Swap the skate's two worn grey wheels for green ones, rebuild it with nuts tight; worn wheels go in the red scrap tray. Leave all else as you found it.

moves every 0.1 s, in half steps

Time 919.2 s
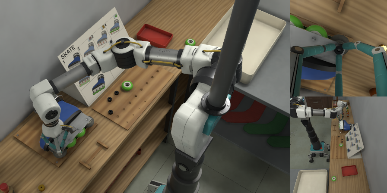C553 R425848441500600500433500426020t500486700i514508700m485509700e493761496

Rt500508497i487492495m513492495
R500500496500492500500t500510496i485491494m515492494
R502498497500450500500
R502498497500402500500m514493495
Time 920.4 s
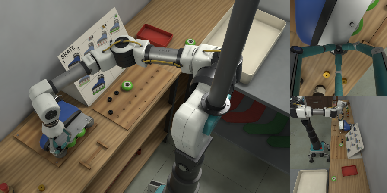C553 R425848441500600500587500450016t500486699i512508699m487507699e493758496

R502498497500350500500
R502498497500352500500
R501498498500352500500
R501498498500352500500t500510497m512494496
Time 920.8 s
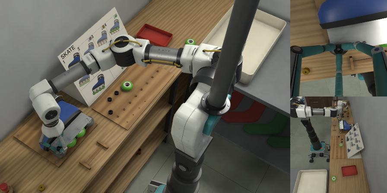C553 R425848441500600500593500536016t500486699i513506699m488508699e492757496

R501498498500352500500
R501498498500352500500
R501498498500350500500
R501498498500350500500m511493495
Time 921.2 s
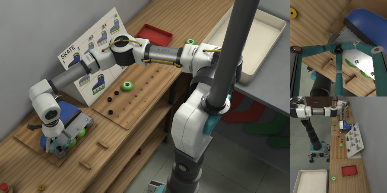C553 R425848441500600500530500595016t500486699i513507699m488508699e492756496

R502498497500350500500
R502498497500352500500
R502498497500352500500
R502498497500352500500
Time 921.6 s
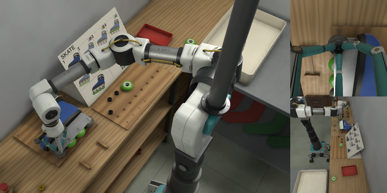C553 R425848441500600500445500583016t500486699i513507699m488508699e492756496

R502498497500352500500
R501498498500352500500t500507498i491493496m509494497
R501498498501352498500t500502499i497497499m503498499
R501498498501368498500t500499500i501500500m500501500
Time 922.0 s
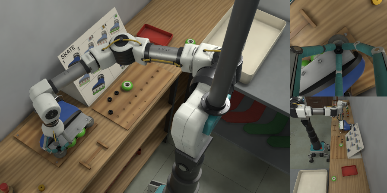C553 R424848441500600500400500510017t500485699i513507699m487508699e492755496

R501498498500450500500t500499500i501500500m499501500
R501498498500544500500t500498500i502500500m499501500
R501498498500616500500t500498500i502501500m499501500
R501498498500642500500
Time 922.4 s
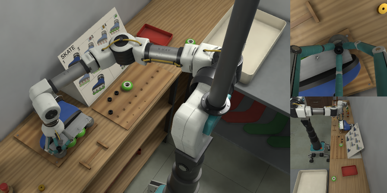C553 R425848441500600500401500511022t500483699i515508699m486510699e492755496

R502498497502648501500i501501500m499500500
R501498498502648501500t500499500i501501500m498500500
R502498497500648500500t500498501
R501498498499648502500m498500500
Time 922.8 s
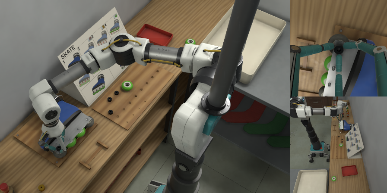C553 R425848441500600500446500584025t500481699i517509699m484510699e492756496

R501498498499648502500
R501498498500648500500
R501498498500648500500
R499498497500648500500
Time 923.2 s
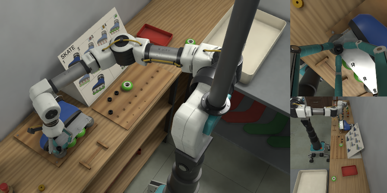C553 R425848441500600500531500595027t500480700i517510699m483510699e492756496

R499498497502648501500
R501498498502650501500
R502498497500650500500
R502498497500648500500
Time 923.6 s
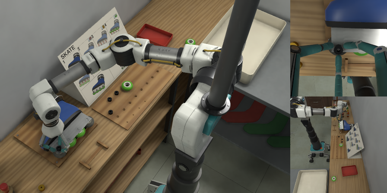C553 R425848441500600500594500535027t500480700i517510699m483510699e492757496

R501498498500648500500
R501498498500648500500
R502498497500648500500
R502498497500648500500
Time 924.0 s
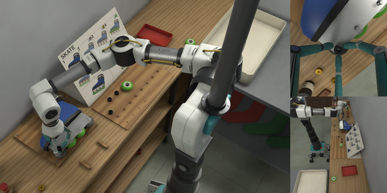C553 R425848441500600500586500449027t500480700i517510699m483510699e493758496

R501500498500648500500
R501500498500650500500
R501498498500650500500
R499498497500648500500t500503500i498499500m502499500
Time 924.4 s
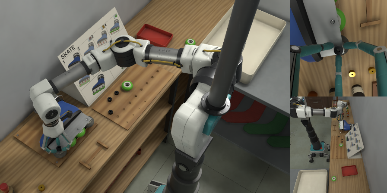C553 R425848441500600500514500401027t500480700i517510699m483510699e493759496

R499498497500648500500t500505500i496498500m504498500
R501498498500640500500t500505500i496498500
R501498498500600500500t500505500i496498500m504498500
Rt500500499i499500500m504498500
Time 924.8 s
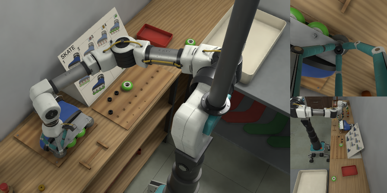C553 R425848441500600500438500422019t500485700i514508700m486509700e493760496

R502498497500516500500t500504498i495497498m504497498
R502498497t500508497i489494496m508493496
Rt500509498
R501498498500492500500m508493497
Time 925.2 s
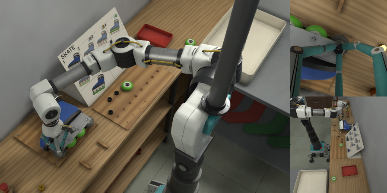C553 R425848441500600500433500426017t500486699i513508699m487509699e493760496

R501498498500452500500
R501498498502404501500m508492497
R501498498502370501500
R501498498502358501500i493492497m509494497
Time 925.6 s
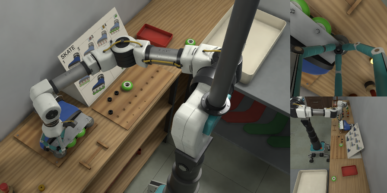C553 R425848441499600500471500404017t500486699i512509699m486507699e493759496

R499498497501354498500t500509497i492491496m511494496
R499498497501354498500i490490495m513493495
R499498497501354498500t500511496i489490494m514492494
R501498498500354500500i489490495
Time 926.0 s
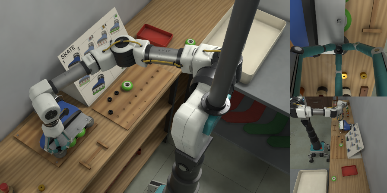C553 R425848441500600500555500416016t500486699i512508699m487508699e493758496

R501498498500354500500m513492495
R502496497500354500500
R502496497500354500500
R502496497500354500500
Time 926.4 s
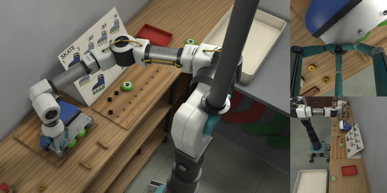C553 R425848441500600500599500489016t500486699i512507699m487508699e492757496

R501498498500354500500
R501498498500354500500
R501498498500354500500
R501498498500352500500
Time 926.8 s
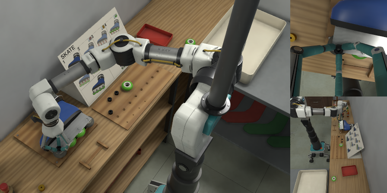C553 R425848441500600500572500569016t500486699i512507699m488508699e492756496

R501498498500352500500
R501498498500354500500
R502498497500354500500
R502498497500354500500
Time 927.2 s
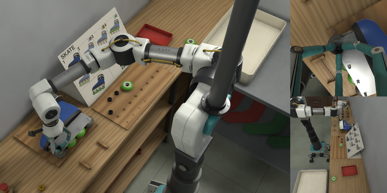C553 R425848441500600500493500600016t500486699i513507699m488508699e492756496

R502498497500354500500m511491495
R501498498500354500500
R501498498500354500500
R501498498500354500500
